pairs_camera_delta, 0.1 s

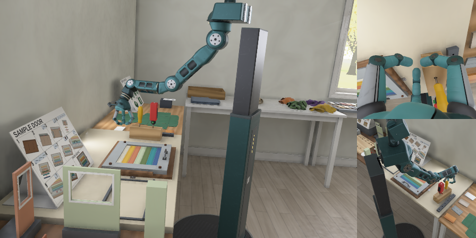R -328 35 1839, 1 98 21, 76 -14 63, 19, tips 0 -18 136, 15 9 136, -15 9 136. Base. Camera 1379, 7 -97 -24

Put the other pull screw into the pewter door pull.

position x=-3 y=-11 z=+60 rotation rx=-1.1 ry=+5.7 rz=+1.5 grip=+1 thumb thumb_x=+0 thumb_y=+0 thumb_z=+0 index index_x=+0 index_y=+0 index_z=+0 middle middle_x=+0 middle_y=+0 middle_z=+0 | base forward=+0 left=+0 turn_left=+0.0
